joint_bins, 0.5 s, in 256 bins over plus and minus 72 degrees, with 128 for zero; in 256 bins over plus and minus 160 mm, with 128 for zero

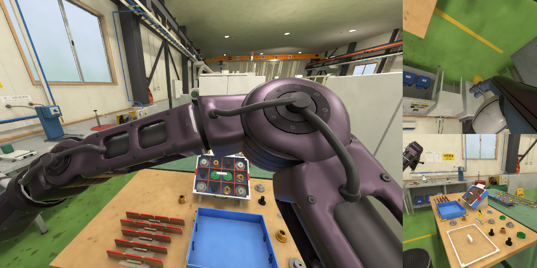R joints 134 -8 -102 94 -8 15 -4, 306 350 470, 19 98 4, -50 13 -85, 81, tips 13 -11 103, 20 89 104, 5 90 105, -8 33 56, -18 32 50. Torso joints 715. Base. Head 0 20. Camera 144 0 657, 94 0 -34, 0 -100 0

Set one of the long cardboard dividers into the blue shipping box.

102 134 119 119 185 57 204 255 128 128 128 128 128 128 128 128 128 128 128 128 128 128 128 128 128 128 128 128 128
